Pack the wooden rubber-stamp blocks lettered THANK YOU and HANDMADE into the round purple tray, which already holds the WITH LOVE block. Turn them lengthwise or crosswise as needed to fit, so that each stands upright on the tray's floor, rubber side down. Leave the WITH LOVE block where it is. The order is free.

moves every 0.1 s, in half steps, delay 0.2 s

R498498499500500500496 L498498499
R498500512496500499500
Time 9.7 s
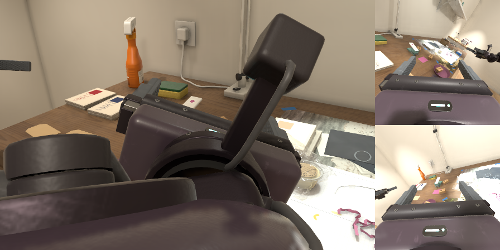C526 R507530322509507599594532489110e430505234 L416537396600507496498464407110e287493367

R497504529486498499489
R495506550478498498500
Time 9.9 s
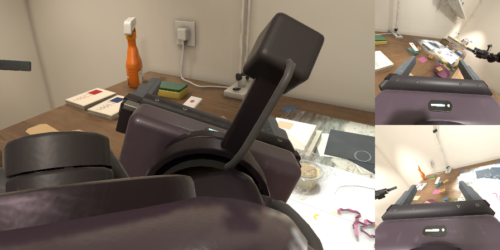C526 R507530322509507599594532489110e430505234 L416537396600507496498464407110e287493367

R494508567471496497492
R494512575466496498500
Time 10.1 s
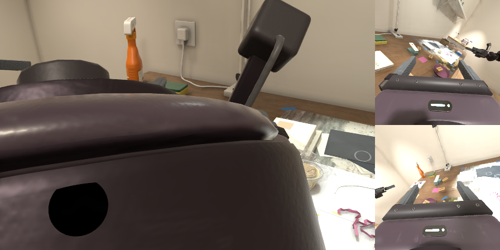C526 R507531326508514599595530488099e430506235 L416537396600507496498464407110e287493367

R492514576464496497493
R494516575465496495500e558516521
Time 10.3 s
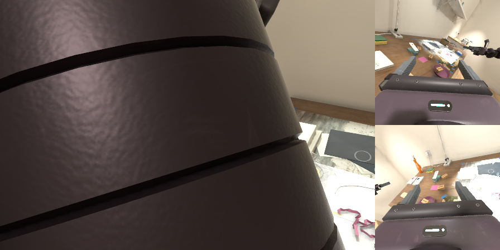C526 R506532335507525596595528486091e433507236 L416537396600507496498464407110e287493367

R493518572464496497493e568518527
R493520572464496497500
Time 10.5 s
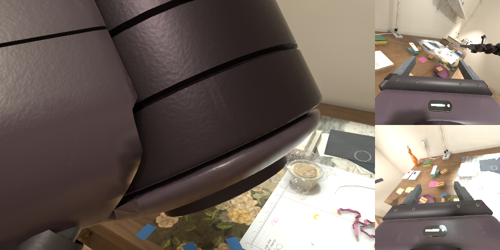C526 R505534343506538592596524484084e439508237 L416537396600507496499464407110e287493367

R493522572464496497495
R493526569464496497500
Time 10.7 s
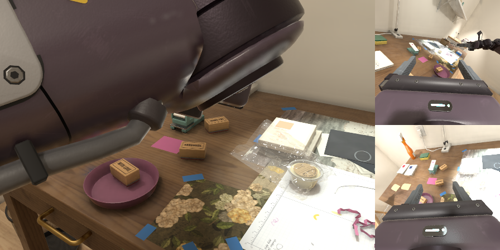C526 R505536352505551586596521482077e446510240 L416537396600507496498464407110e287493367

R493528569465496495500
R493532566465496495500e585506586 L498500499
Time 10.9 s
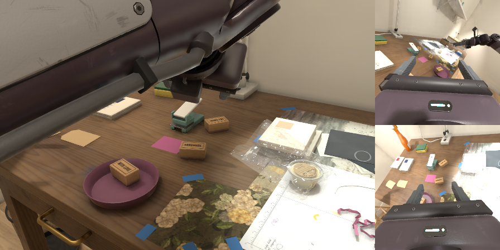C526 R504539360504562578597517482072e457511245 L416537396600507496499464407110e287493367

R495536563464498497500
R494538562466496498500
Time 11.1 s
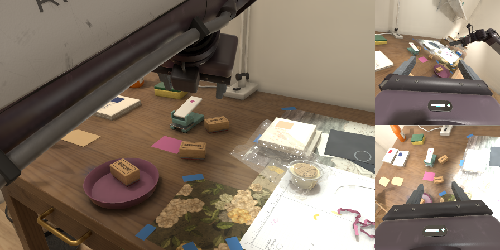C526 R503543368504572569597513481072e468512252 L416537396600507496499464407110e286493367

R493542559467496496500
R493542553467496496500e547484607
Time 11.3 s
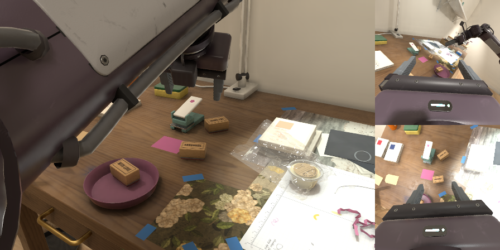C526 R503547375504581559598509480072e476512263 L416537396600507496499464407110e287493367

R495540545470496496500e536480599
R499532533477498497500
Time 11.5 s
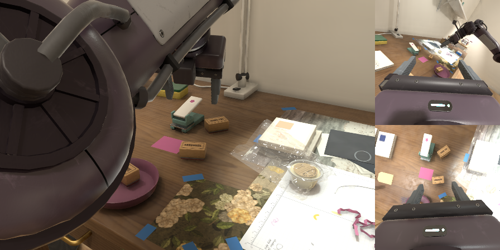C526 R502552382505588548598505481072e482512275 L416537396600507496499464407110e286493367

R495524522484498500500
R497512510490498500500
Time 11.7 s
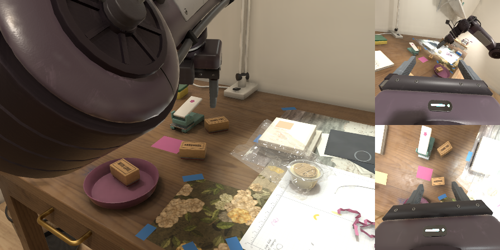C526 R502557387506592538598502482072e486510286 L416537396600507496499464407110e286493367

hold
R498500499
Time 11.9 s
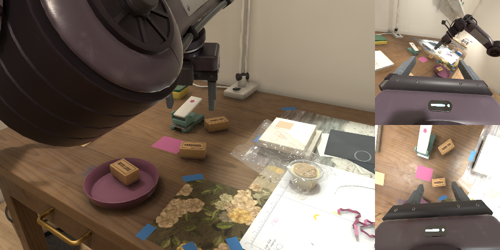C526 R502559389505594533598501482072e486509293 L416537396600507496498464407110e286493367

hold
hold
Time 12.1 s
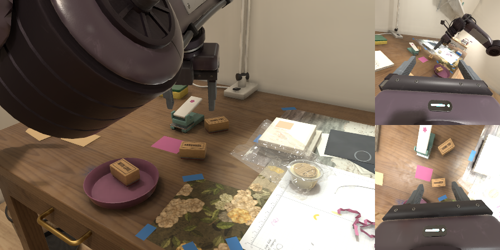C526 R502560389506595532598500483072e486508295 L416537396600507496498464407110e286493367

R498498499
hold
R497496497
hold
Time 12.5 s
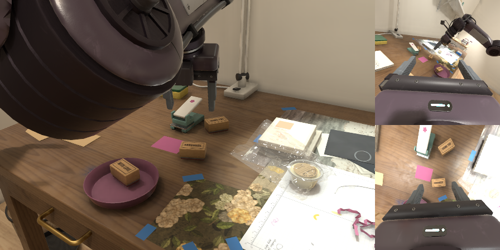C526 R502560389506595532598500483072e486508295 L416537396600507496498464407110e286493367

hold
hold
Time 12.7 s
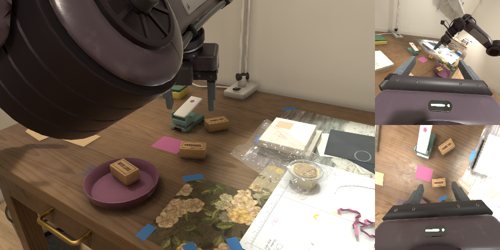C526 R502560389506595532598500483072e486508294 L416537396600507496498464407110e286493367

R500504497 L500504497
R500516497e500518500 L500518497e502520501
R500534497e500536500 L498534499e502538501
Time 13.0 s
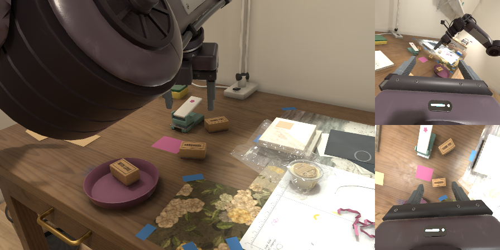C526 R502559389506595532598500483072e486508294 L416537396600507496498464407110e286493367

R500546500e500544500 L498544499e503546500
R500548500e500542500 L498546499e504546501
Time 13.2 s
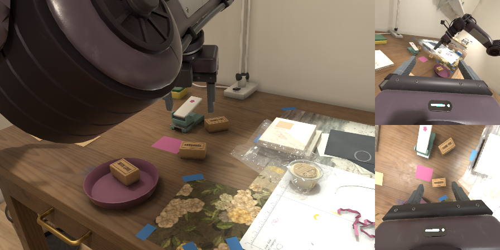C526 R502561389506595532598500483072e486510294 L416539396600507496498464407110e287495367

R500544497e500540500 L500544497e504544501
R500536497e500538500 L500538497e502542501
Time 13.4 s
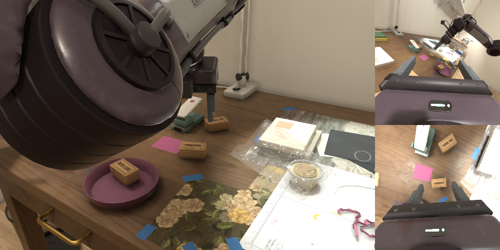C526 R502567389506595532598500483072e486515294 L416544396600507496498464407110e287500367

R500530497e500538503 L500534497e500540503
R498522499e502536507 L500524497e497534503
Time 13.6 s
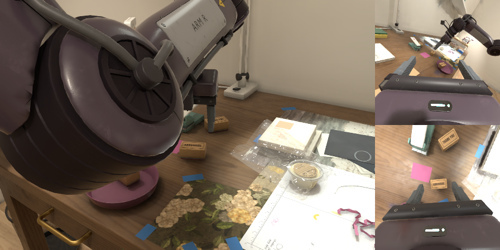C526 R502572389506595532598500483072e486520294 L416549396600507496498464407110e287505367

hold
hold
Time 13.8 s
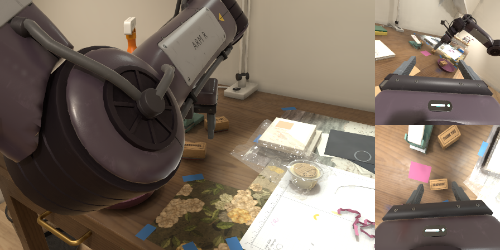C526 R502576389506595532598500483072e486524294 L416553396600507496498464407110e287509367

L498498499
hold
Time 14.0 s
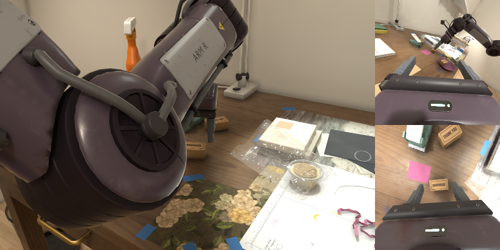C526 R502577389506595532598500483072e486527294 L416555396600507496498464407110e286511367

hold
R504514501
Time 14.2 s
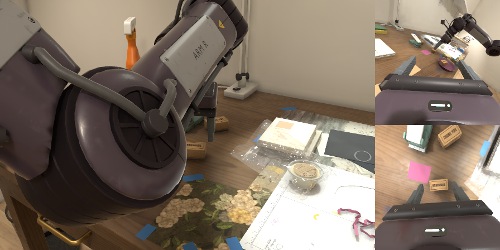C526 R502577389506595532598500483072e486526294 L416555396600507496498464407110e286511367

R507528503
R504532501
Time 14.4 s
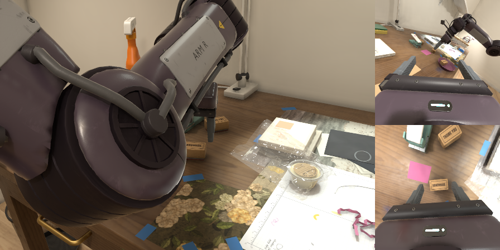C526 R502577389506595532598500483072e486526294 L416555396600507496498464407110e286511367

R502528501501498498460
R500518500501498498460
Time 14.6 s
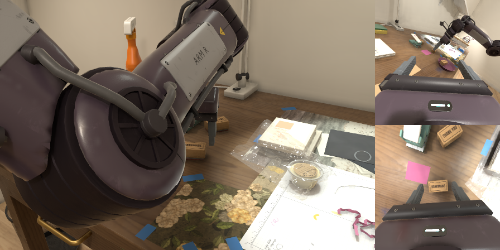C526 R502580390505595532598500483072e486526294 L416555396600507496498464407110e286511367

R500506497500500500460
R500502497502500501460
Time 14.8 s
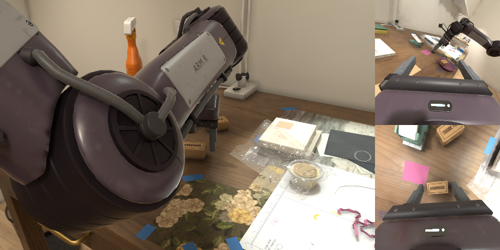C526 R503584390506595532599500483072e486527294 L416555396600507496498464407110e286511367

R498500499502500501460
R498500499500500500490
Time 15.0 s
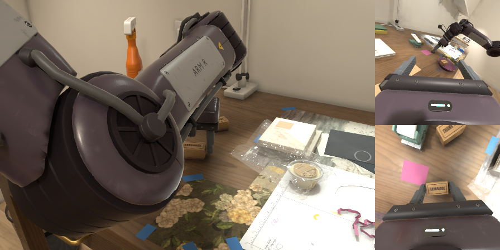C526 R503585390506595532599500483054e486527293 L416555396600507496498464407110e286511367

R498500499500500500490
R498500499500500500490
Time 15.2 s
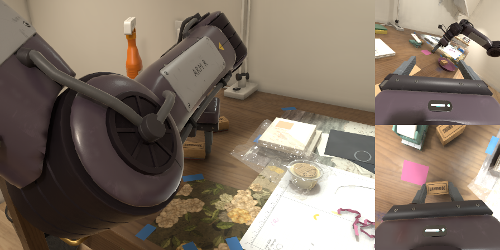C526 R503585390505594533599500483053e486527293 L416555396600507496498464407110e286511367

hold
hold
hold
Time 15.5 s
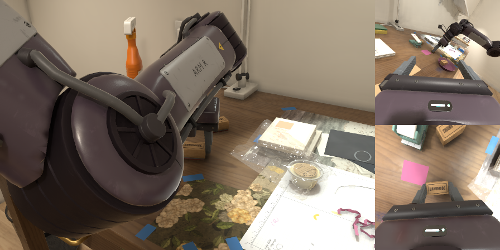C526 R503585390506594532599500483053e486527293 L416555396600507496498464407110e286511367

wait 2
R500482497
R498460496500502500500
R495436496500510500500
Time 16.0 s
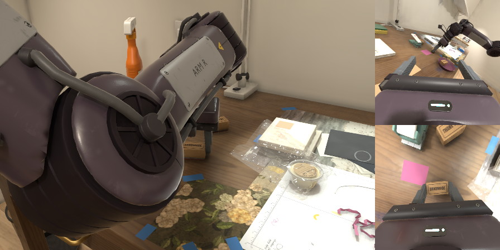C526 R503585390506594532599500483053e486527293 L416555396600507496498464407110e286511367

R488420493501520498500e530472514
R467424481501524498500e569434494
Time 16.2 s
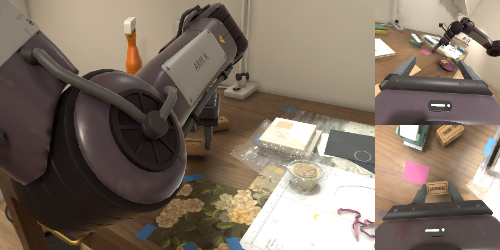C526 R503581390506594532598500483053e487526294 L416555396600507496498464407110e286511367

R449440464500526500500e585406484
R433466449499528502500e567414484
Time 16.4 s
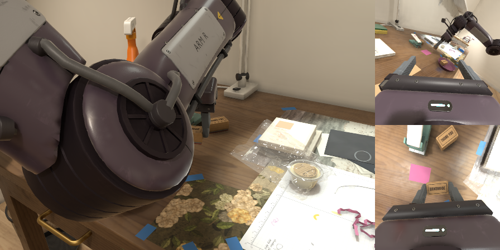C526 R501572389509594533597500476053e489524295 L416555396600507496498464407110e286511367

R423488443497530503500e545432495
R417498443500530503500e535436510
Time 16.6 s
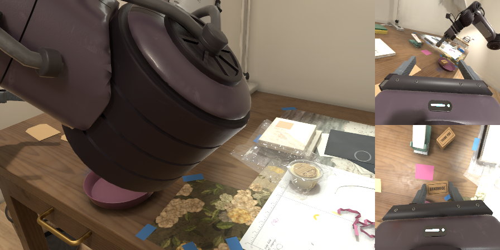C526 R496565386512594532594499466053e499514293 L416555396600507496498464407110e286511367

R417500443499528502500e533430529
R419506445499528502500e524434547
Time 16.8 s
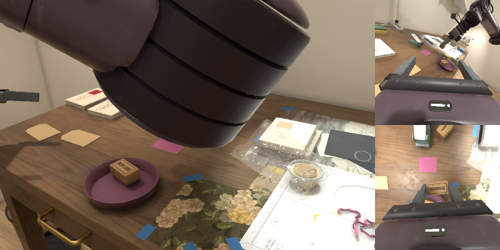C526 R487564380515594530590500456053e504506292 L416555396600507496498464407110e286511367

R426512448499526502500e509442562
R441524458499522502500e501458560
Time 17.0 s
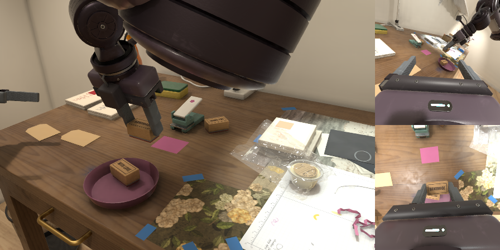C526 R478564374518594528584500446053e507499294 L416555396600507496498464407110e286511367

R460532470500520500500e494476552
R477532481500514500500e492490535
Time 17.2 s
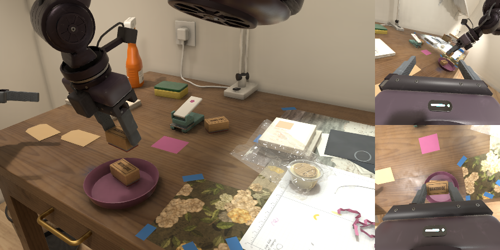C526 R470565368520594526578501438053e509492301 L416555396600507496498464407110e286511367

R490526490500508500500e495496519
R498514496500504500500
